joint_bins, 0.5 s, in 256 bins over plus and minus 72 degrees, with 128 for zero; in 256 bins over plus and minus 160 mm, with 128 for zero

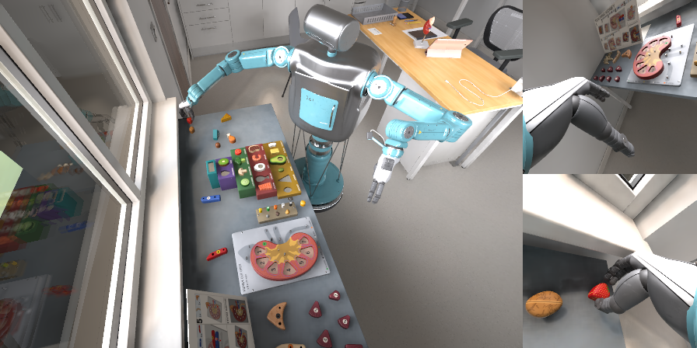R joints 29 74 -31 73 40 -68 84, 427 -694 35, 0 0 -100, 16 -99 0, 40, tips 15 19 125, 24 75 126, 6 74 125. L joints 42 82 -18 125 64 -83 52, 459 406 243, 0 0 -100, -96 -26 0, 96, tips 15 12 123, 21 -106 124, 4 -106 125. Torso joints 269. Base. Camera 1118 420 1032, -47 -39 -79, -60 80 -4

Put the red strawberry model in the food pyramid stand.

128 125 127 125 126 130 128 41 128 132 128 128 122 128 128 123 128 128 128 128 128 128 128 128 255 128 128 128 128 128 128 128 128 128 128 128 128 128
